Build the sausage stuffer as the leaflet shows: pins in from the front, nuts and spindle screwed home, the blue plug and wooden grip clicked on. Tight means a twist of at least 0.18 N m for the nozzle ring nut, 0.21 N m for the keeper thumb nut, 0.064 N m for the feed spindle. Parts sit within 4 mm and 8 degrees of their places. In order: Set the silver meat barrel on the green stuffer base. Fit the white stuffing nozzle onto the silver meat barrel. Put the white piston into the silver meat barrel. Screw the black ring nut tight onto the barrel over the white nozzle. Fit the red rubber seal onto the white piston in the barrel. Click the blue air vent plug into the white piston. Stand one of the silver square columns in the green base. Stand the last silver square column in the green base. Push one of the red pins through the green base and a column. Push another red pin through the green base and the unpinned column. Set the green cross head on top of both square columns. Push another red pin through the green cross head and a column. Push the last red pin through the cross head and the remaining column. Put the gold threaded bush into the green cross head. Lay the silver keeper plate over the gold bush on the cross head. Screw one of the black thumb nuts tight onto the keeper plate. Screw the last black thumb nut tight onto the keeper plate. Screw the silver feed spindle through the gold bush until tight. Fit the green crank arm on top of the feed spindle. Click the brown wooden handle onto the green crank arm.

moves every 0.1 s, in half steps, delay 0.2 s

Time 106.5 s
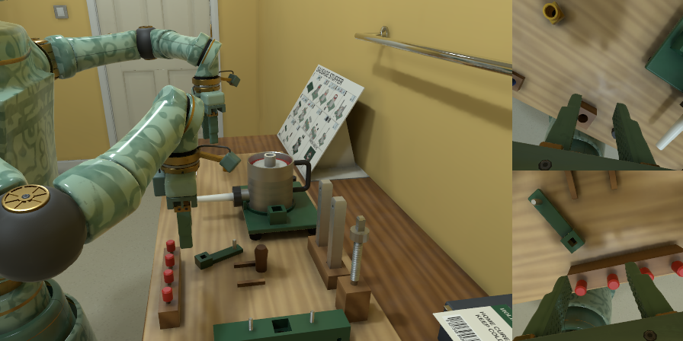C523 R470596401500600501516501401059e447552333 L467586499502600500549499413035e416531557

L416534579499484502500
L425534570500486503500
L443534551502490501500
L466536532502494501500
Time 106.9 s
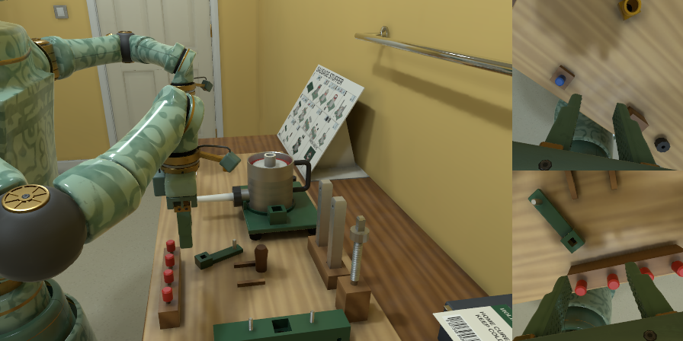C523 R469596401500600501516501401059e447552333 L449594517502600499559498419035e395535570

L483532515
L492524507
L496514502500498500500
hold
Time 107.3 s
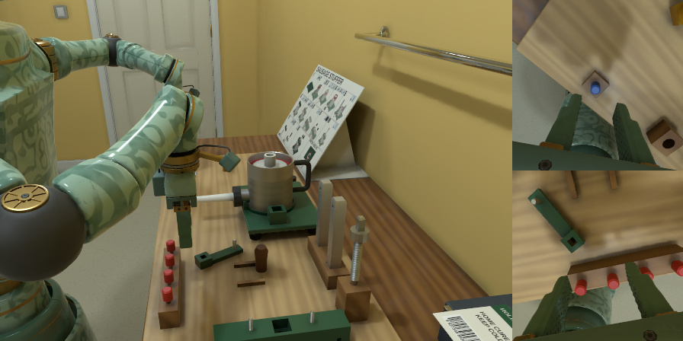C523 R469596401500600501516501401059e447552333 L443600523501600499562499422035e389537572

L500500500
hold
hold
L498516499
L498534499
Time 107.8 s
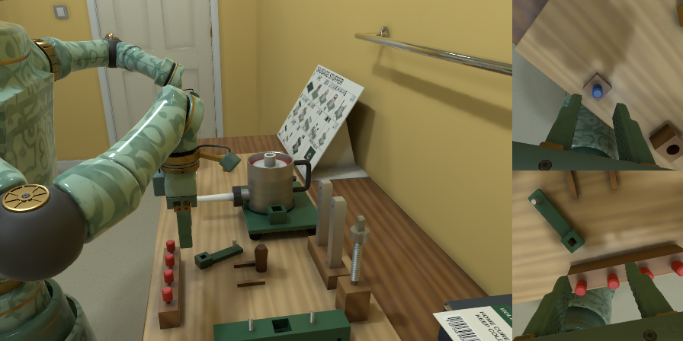C523 R470596401500600501516501401059e447552333 L443602523501600499563499422035e389538572

L500538500
L500534500
L498530499
L498526499
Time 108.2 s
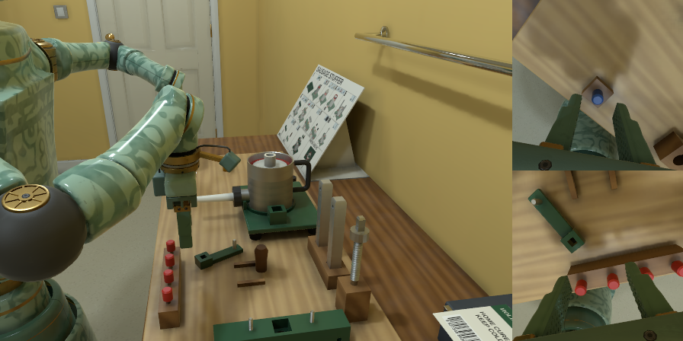C523 R470596401500600501516501401059e447552333 L443609523501600499563499422035e390541571

L500520500
L500512500
hold
hold
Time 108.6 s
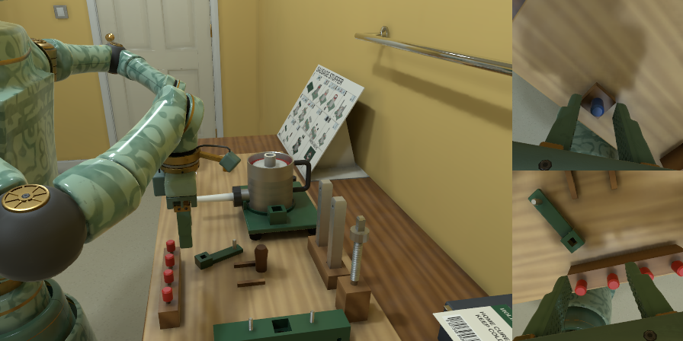C523 R470596401500600501516501401059e447552333 L443614523501600499563499422035e390543571

L500498500500500500465
hold
hold
hold
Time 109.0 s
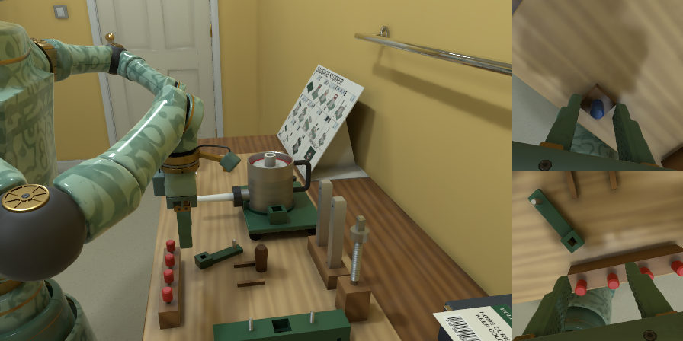C523 R470596401500600501516501401059e447552333 L443614523501600499563499422018e390543571

hold
L498486499
L498474499
L498468499
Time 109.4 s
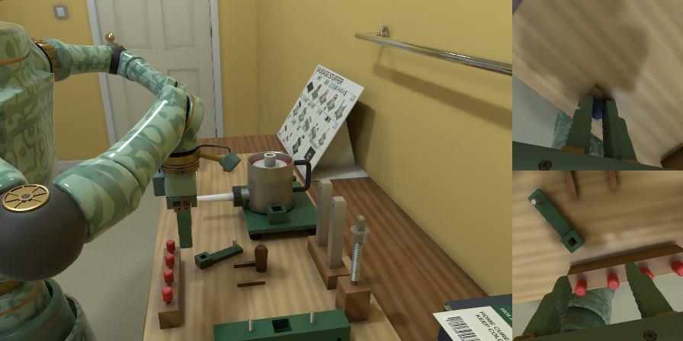C523 R470596401500600501516501401059e447552333 L443613523501600499563499422013e390542571

L500466500
L500472500
L500482500e503486500
L498492499
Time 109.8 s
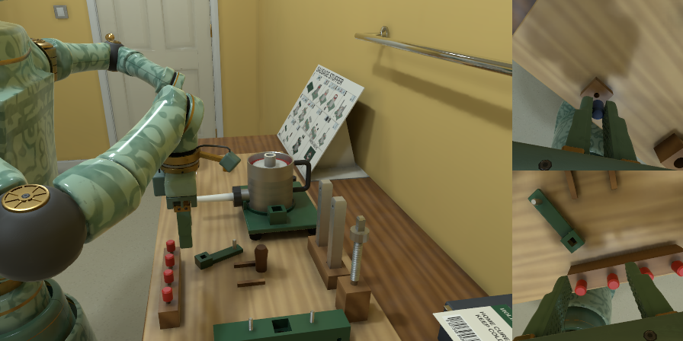C523 R470596401500600501516501401059e447552333 L443607523501600499563499422013e389540572

L498496499
hold
hold
B502500500
B506501500
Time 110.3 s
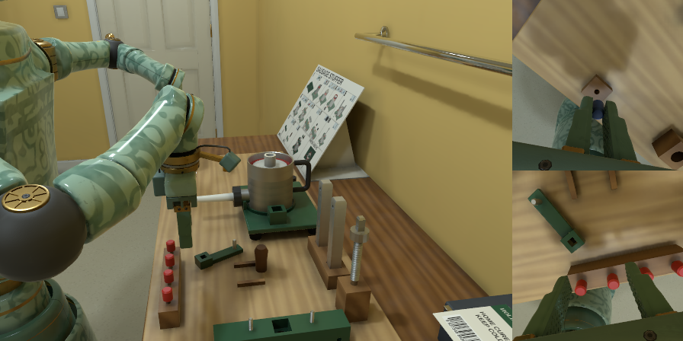C523 R469596401500600501516501401059e447552333 L443606523501600499563499422013e390539572

B511501500
B516501500
B519501500
B520501500
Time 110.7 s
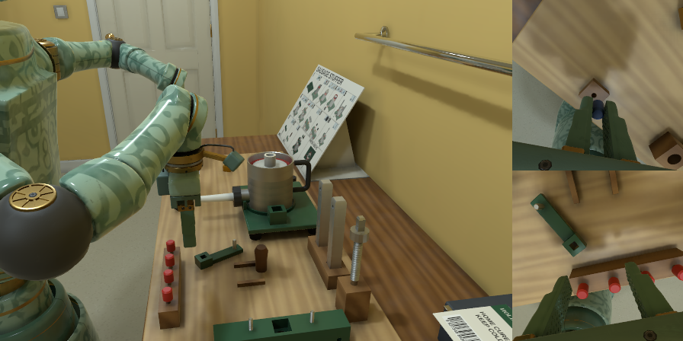C523 R473596402500600501516501401059e451552334 L446606524501600499563499422013e394539573

B520501500
B518501500
B514501500
B508500500
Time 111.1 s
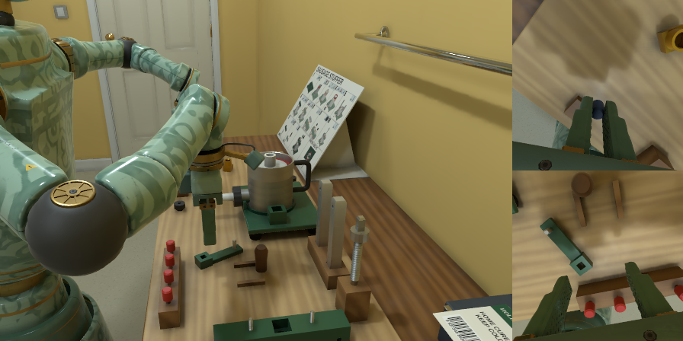C523 R481596404500600501516501401059e460552336 L455606525501600499563499422013e402539574

L497498500
hold
hold
hold
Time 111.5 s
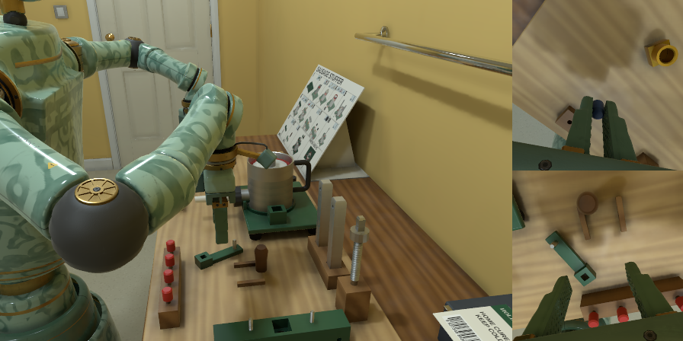C523 R484596404500600501516501401059e462552336 L458606526501600499563499422013e404539575

L500478500
L498452499
L498420499
L500394500
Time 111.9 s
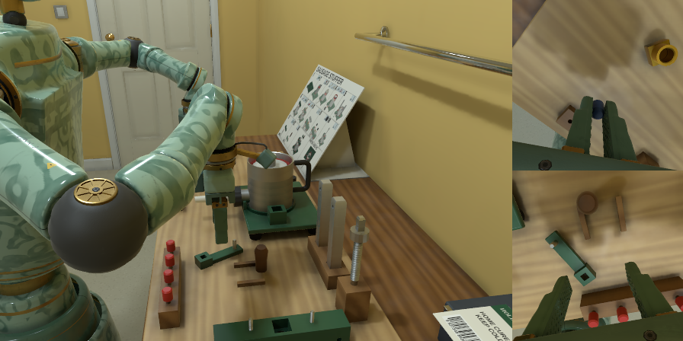C523 R484596404500600501516501401059e462552336 L458603526501600499563498422013e404537575

L501384496
L507392488500496503500
L521412471500486503500
L536436449500478500500
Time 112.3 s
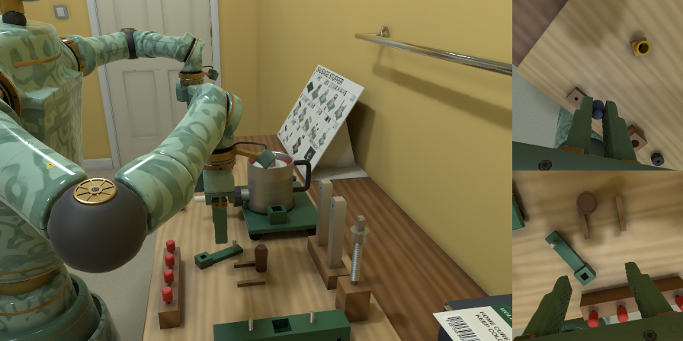C523 R484596404500600501516501401059e461552336 L458581525502600499563498422013e404529574

L552464426500470500500e582458459
L565484411500462500500e594456445
L570496405500460500500
L571500400498458499500
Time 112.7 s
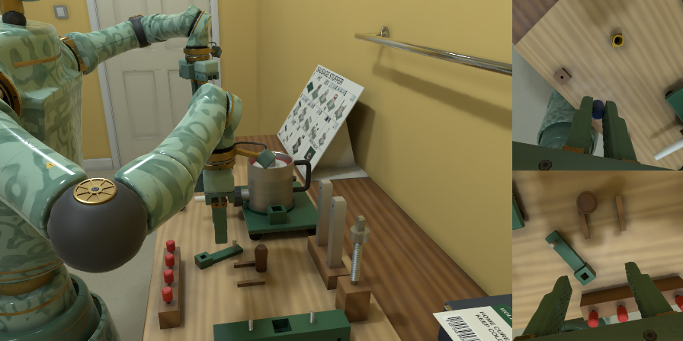C523 R484596404500600501516500401059e461552336 L465569515501600500574499433013e416521569

L572500399498456499500
L572500399500456497500
L572500399500458497500
L571498400498458496500
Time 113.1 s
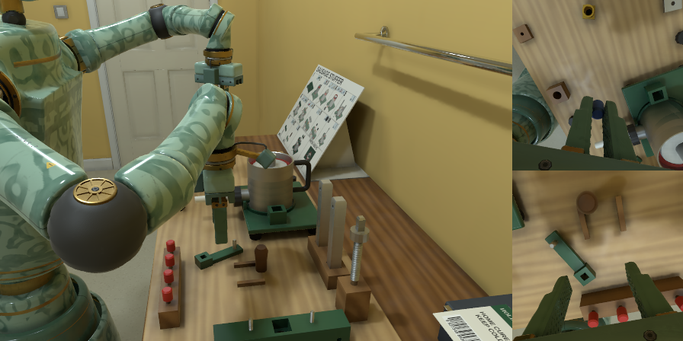C523 R484596404500600500516500401059e461552336 L482569491499600500593501464013e440513546

L572498399498456496500
L572500401500458497500
L568504406498460499500
L561506415497464497500
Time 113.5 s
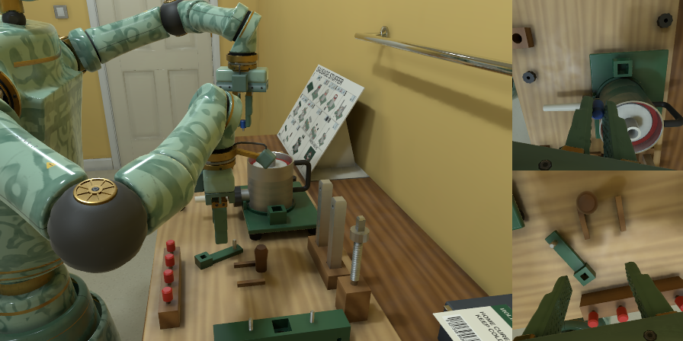C523 R484596404500600500516500401059e461552336 L497568469500600500600500495013e452511522

L546514437498472496500
L530522457500480497500
L516532477
L506538492
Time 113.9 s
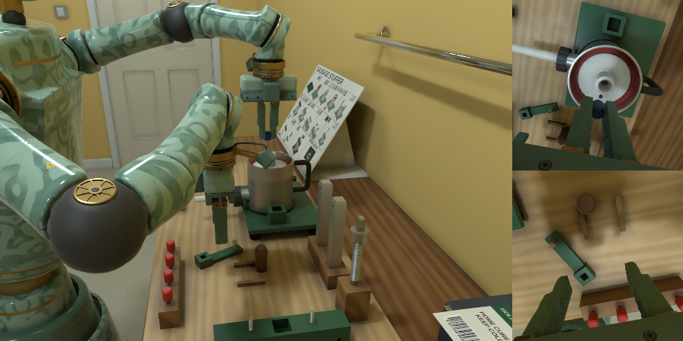C523 R484596404500600501516501401059e461552336 L508571453500600499598500519013e457515503

L502538501
L499538502
L499528502
L500520500500498500500
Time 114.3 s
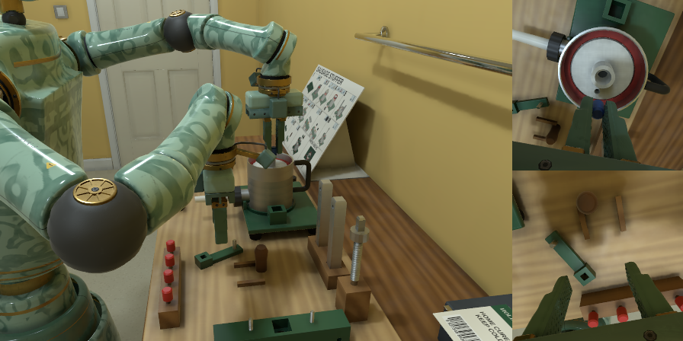C523 R484596404500600501516501401059e461552336 L510579451501600499598499521013e458520502

hold
hold
hold
L497502500
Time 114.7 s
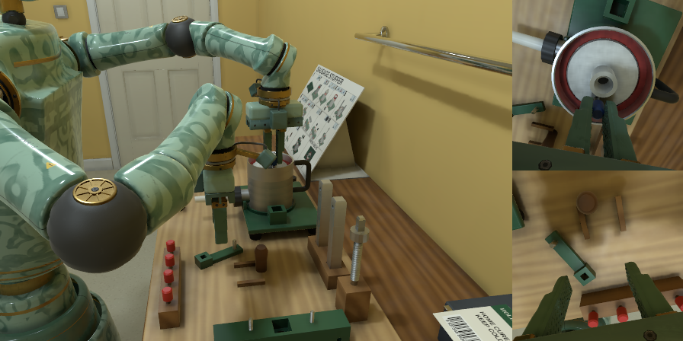C523 R484596404500600501516501401059e461552336 L510582451501600499598499522013e458521502

L496504502
L497506503
L499508502
L498510499e501498496
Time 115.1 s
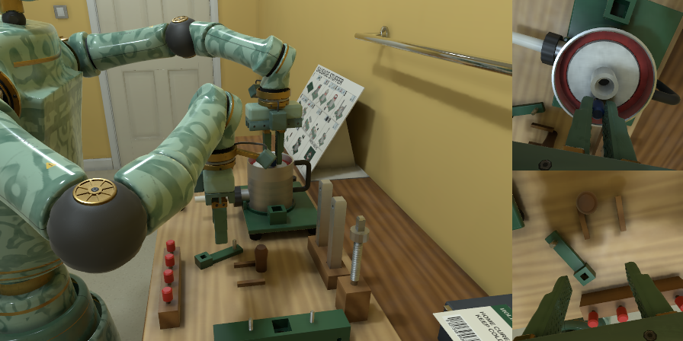C523 R484596404500600501516501401059e461552336 L510583451501600499598499522013e458522503

L498514499
L498516499
L498520499
hold
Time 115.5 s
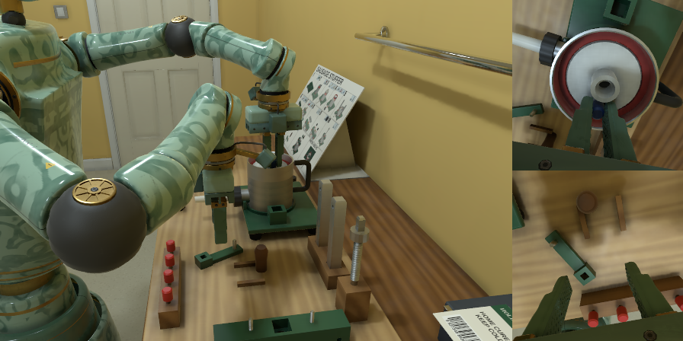C523 R484596404500600501516501401059e461552336 L510585451501600499598499522013e458522502

hold
L498506499
L498502499
L498496499
L498494499
L497492500
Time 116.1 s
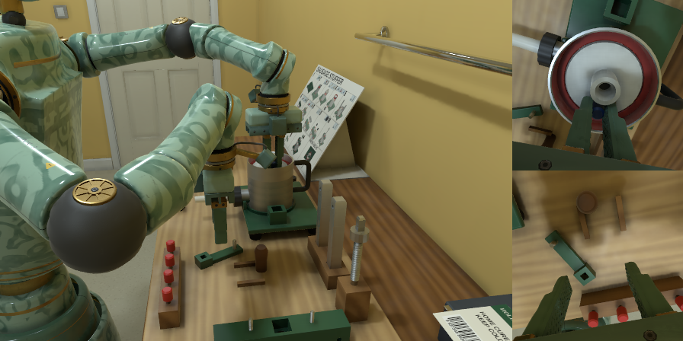C523 R484596404500600501516501401059e461552336 L510586451501600499598499522013e458522502

L499494502
hold
hold
hold
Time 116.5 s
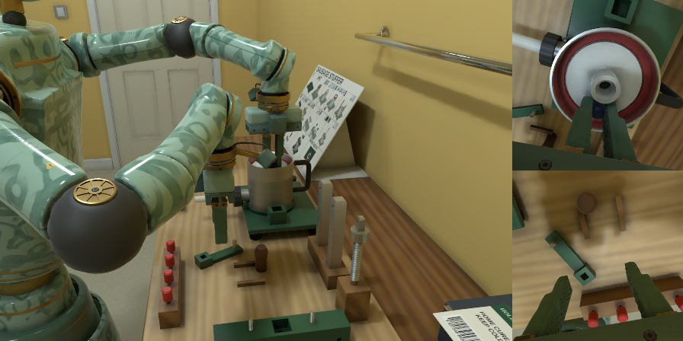C523 R484596404500600501516501401059e461552336 L510585451501600499598499522013e458522502

hold
L498498499
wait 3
R513490503500514500496 L497498500501506498500
R531478510500530500500 L497500497501510498500
R554464516500550500496 L497502497500512500500
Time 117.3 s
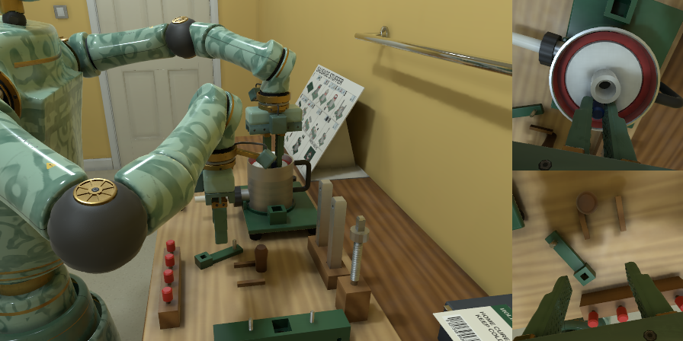C523 R484596404500600501515501401059e462552336 L510585451501600499598499521013e458522502

R572454519500568500496 L497504500499510502500
R580448521498576499496 L499502502500506500500
R582444523498578499496 L498498499500502500510
R582444523501580498496 L498498499500502500509
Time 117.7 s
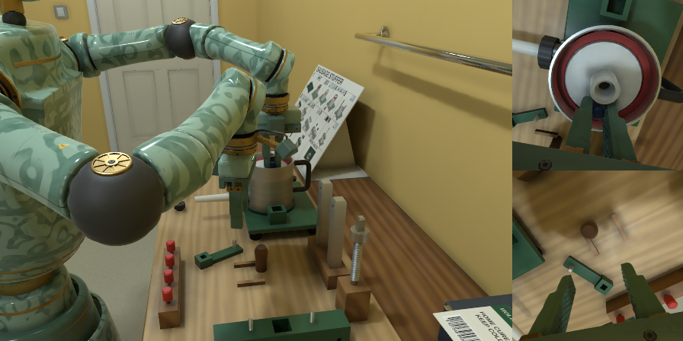C523 R498588407500600501473501404050e468543344 L510586450501600499599499514013e458523502

R583444521501580498497
R585444522498580499500 L499490502
R581448524498576499500 L499476502
R573456521500570497500 L497456500
